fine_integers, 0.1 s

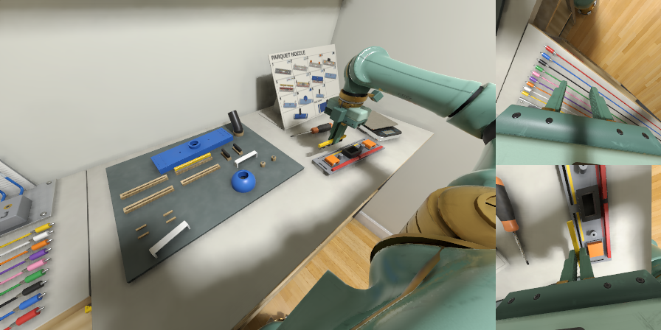R 406 -555 82, 0 0 -100, -99 14 0, 7. L 459 354 159, 0 0 -100, -39 92 -1, 43. Base. Head -37 44. Camera 212 -49 404, 57 -43 -70, -60 -80 0
40614,-55510,8231,20531,-23746,-29,678,45875,35403,15880,-6173,30762,-77,4304,0,0,0,-6422,7711

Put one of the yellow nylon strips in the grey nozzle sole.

40224,-56715,6360,20384,-23753,-12,0,45877,35407,15880,-6173,30763,-66,4305,-4,-5,-4,-6418,7711
